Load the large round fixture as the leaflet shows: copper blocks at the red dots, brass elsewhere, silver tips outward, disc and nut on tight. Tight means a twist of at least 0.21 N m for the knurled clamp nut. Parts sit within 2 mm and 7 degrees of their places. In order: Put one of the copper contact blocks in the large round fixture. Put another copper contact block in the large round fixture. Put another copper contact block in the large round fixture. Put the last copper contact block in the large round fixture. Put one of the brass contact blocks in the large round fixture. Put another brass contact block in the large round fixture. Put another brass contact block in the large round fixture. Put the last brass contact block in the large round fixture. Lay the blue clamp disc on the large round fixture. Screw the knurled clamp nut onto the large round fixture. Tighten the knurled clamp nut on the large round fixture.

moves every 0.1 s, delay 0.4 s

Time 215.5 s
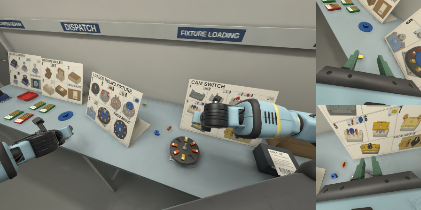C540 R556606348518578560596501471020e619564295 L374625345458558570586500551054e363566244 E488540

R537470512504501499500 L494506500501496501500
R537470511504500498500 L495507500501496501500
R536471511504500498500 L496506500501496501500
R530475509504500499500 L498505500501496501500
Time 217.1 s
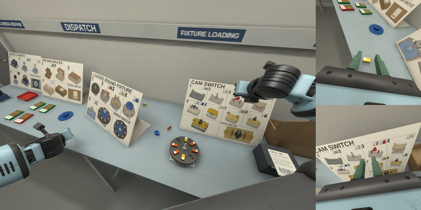C540 R593576359522568570595501470020e638550269 L366632345445554564576501565039e365571247 E488540

hold
L500502500
hold
L500500500499499500461
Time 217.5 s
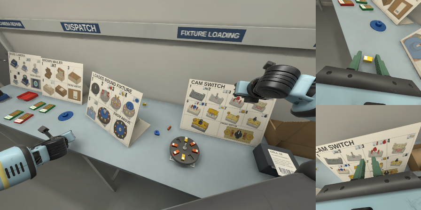C540 R593576359522568570595501470020e638550269 L365639347445554564576501565039e368575249 E488540

hold
L500500500500500500500
L500500500
hold
hold
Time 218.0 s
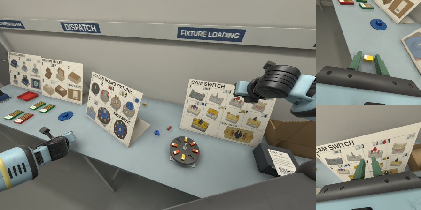C540 R593576359522568570595501470020e638550269 L365641347445554563576501565033e368576249 E488540

L500493500
L501485500500501500500
L506476501501505501500
R500500500 L515470502502510502500e491484493
L529468503503514502500
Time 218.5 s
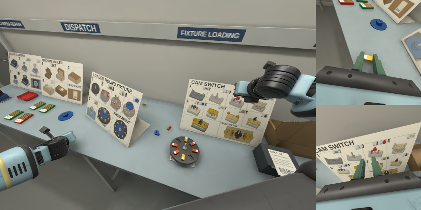C540 R593576359522568570595501470020e638550269 L365640347445554563576501565025e368576249 E488540

L540469504503516502500
L547474503502517501500
L550477502501517500500
L551481499501517500500
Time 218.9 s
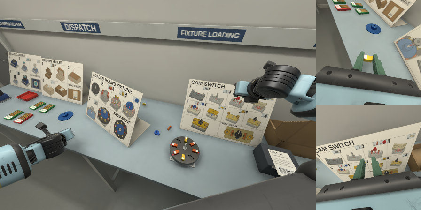C540 R593576359522568570595501470020e638550269 L369631347449553568581501559025e365571247 E488540

L553484498501517501500
L553486496500517500500
L554487494499517500500e503493509
L554488492499518500500e504492510
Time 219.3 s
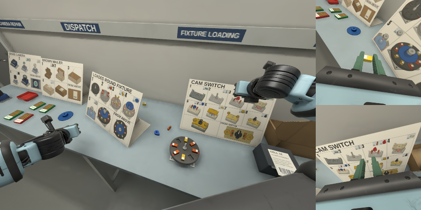C540 R593576359522568570595501470020e638550269 L388619349467550580593501537025e364567246 E488540

L553490492499518500500e505495511
L553492491499517500500e507497514
L554493490499517500500
L554494490499517500500
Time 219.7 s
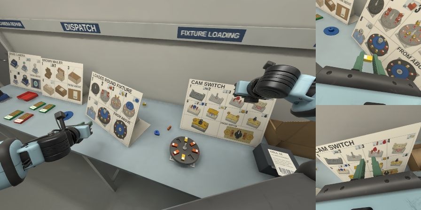C540 R593576359522568570595501470020e638550269 L412612347489550586599501512025e365565249 E488540

L554497490498517500500
L554499491498517500500
L554501491498517501500
L554504492498517501500
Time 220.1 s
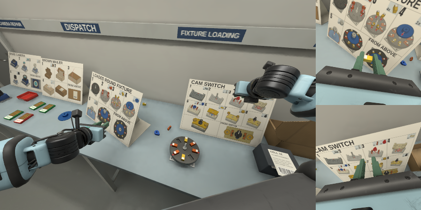C540 R593576359522568570595501470020e638550269 L436608343512551585599501485025e368563254 E488540

L554506493499517500500
L553508494499516500500
L552510494499516501500
L552512496499516501500
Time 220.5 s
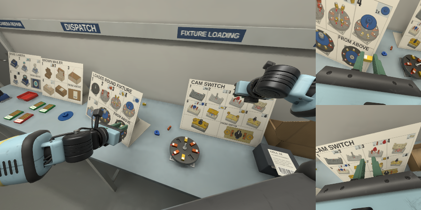C540 R593576359522568570595501470020e638550270 L460608339533554578592501460025e375563264 E488540

L551514497499516500500
L550516498500516500500
L550517499500516500500
L549518500500516500500
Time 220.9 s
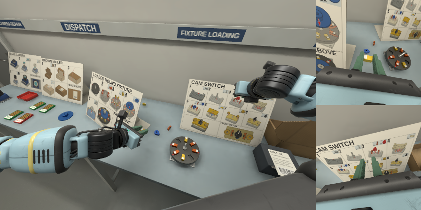C540 R593576359522568570595500470020e638550269 L485611337551555566579501439025e386563275 E488540

L547519500500515500500
L538518501500512499500
L527514501500509499500
L513507501500505500500
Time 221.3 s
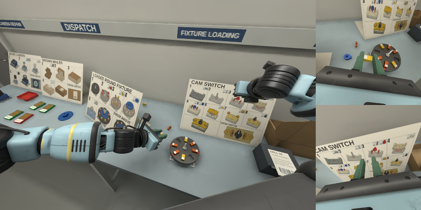C540 R593576359522568570595500470020e638550270 L508618336565556551561500421025e402563285 E488540

hold
hold
hold
hold
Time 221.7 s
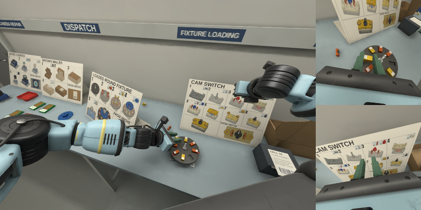C540 R593576359522568570595501470020e637550269 L525626336575555538545500411025e419562291 E488540

hold
L502504502500498499500
L504508505500497499500
L503508504
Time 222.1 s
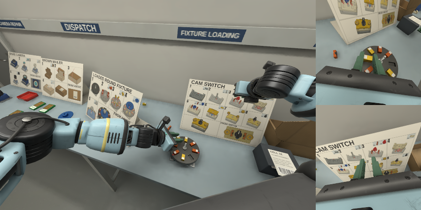C540 R593576359522568570595501470020e638550269 L526626336575555537544500410025e420561292 E488540

L501506502
L500505501
L500505500
L500505499
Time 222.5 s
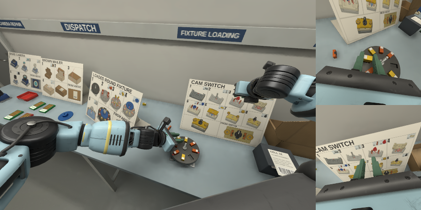C540 R593576359522568570595501470020e638550269 L527628337574555538546500411025e421564291 E488540

L500506499
L501505500
hold
hold
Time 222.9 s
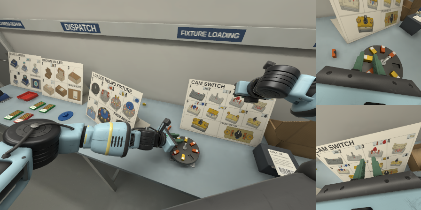C540 R593576359522568570595501470020e638550270 L527630338574554539546500411025e422566291 E488540

L500500500500500500510
L500500500500500500507
hold
L500500500
hold
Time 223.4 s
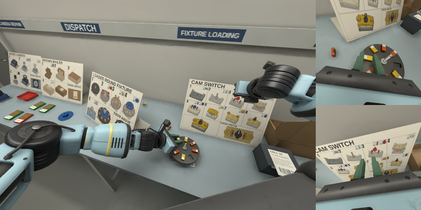C540 R593576359522568570595501470020e638550270 L527632338574555539546500411025e422567291 E488540

hold
L500494500
L498487500500499500500
L488482498500496500500
L477482496499492500500
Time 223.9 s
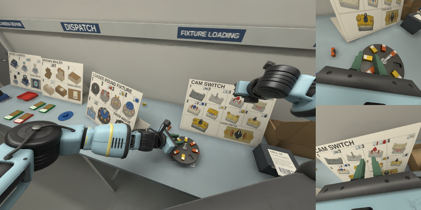C540 R593576359522568570595501470020e638550269 L527632338574555539546500411032e422568291 E488540

L465483495499489500500
L457485493500488501500e458508483
L454488493500487501500
L453490494500487500500
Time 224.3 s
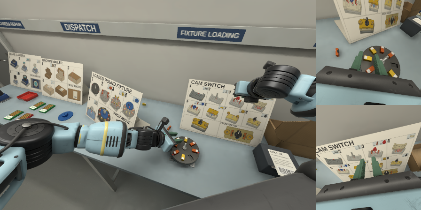C540 R593576359522568570595501470020e637550269 L523626337572555542550500414032e418565291 E488540

L452492494499487500500
L451494494499487500500
L451494495500487500500
L451495495500487500500
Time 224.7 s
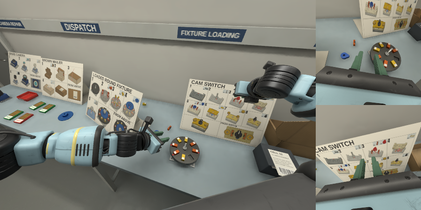C540 R593576359522568570595501470020e638550269 L504620334562556555566500425032e401567284 E488540

L452496495500487500500
L451497495500486500500
L450498494500486500500
L450499494500486500500
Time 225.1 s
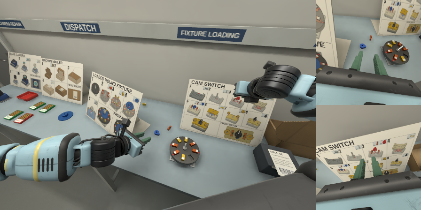C540 R593576359522568570595501470020e638550269 L482617331550556566580500439032e385568273 E488540

L451500494500485500500
L453502493500485500500
L460503494501487500500
L470502496501490500500
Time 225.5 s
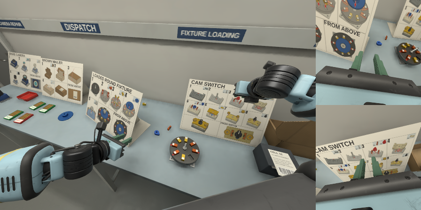C540 R593576359522568570595501470020e638550269 L460616329535556575590500457032e373568260 E488540

L484501498
L495500500500498500500
L500501500
hold
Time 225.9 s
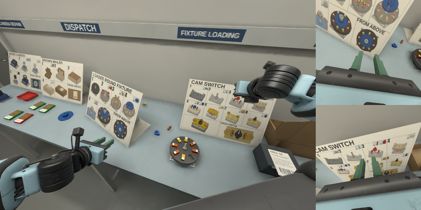C540 R593576359522568570595501470020e638550269 L440616326519556581597500477032e365568247 E488540

B500500501
B502502508
B505505520
L499500501 B508508535
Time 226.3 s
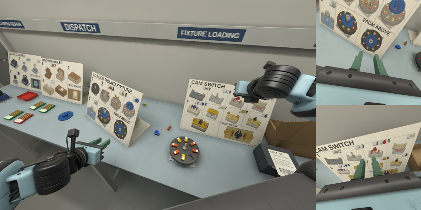C540 R593576359522568570595501470020e638550269 L438617325516556581598500480032e363568244 E488540

B511511548
B514514558
B515516566
B516517571
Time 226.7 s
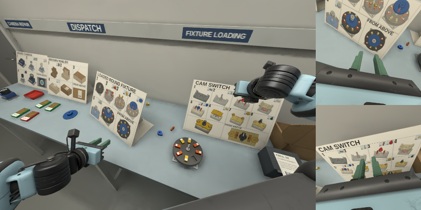C540 R593576359522568570595501470020e638550268 L437616325516556581598500480032e364568246 E488540

B516517571
B516517569
B514515564
B512513556
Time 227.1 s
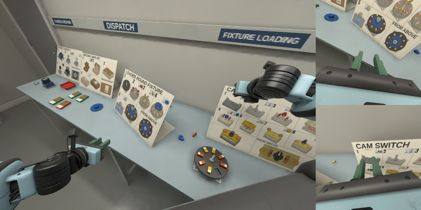C540 R593576359522568570595501470020e640550265 L438616325516556581598500480032e365568247 E488540

B510511545
B508508532
B504504517
hold
